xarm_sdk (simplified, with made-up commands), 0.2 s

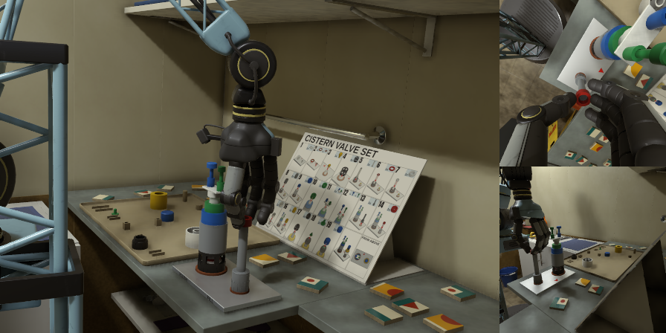R 57 -481 170, 5 -4 -100, 64 -77 7, 23, tips 0 -23 175, 30 17 176, 0 23 178, -30 16 176. Base. Camera -818 -86 447, 89 -41 -19, -40 -91 6
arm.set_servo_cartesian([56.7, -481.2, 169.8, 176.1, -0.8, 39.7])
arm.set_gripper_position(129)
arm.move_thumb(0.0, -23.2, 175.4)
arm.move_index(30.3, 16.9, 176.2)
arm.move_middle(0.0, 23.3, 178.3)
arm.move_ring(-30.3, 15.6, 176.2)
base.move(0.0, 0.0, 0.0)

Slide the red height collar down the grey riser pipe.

arm.set_servo_cartesian([56.7, -481.3, 162.6, 176.1, -0.8, 39.7])
arm.set_gripper_position(47)
arm.move_thumb(0.0, -17.0, 173.6)
arm.move_index(30.3, 17.1, 176.2)
arm.move_middle(0.0, 13.2, 175.2)
arm.move_ring(-30.3, 15.8, 176.2)
base.move(0.0, -0.1, 0.0)
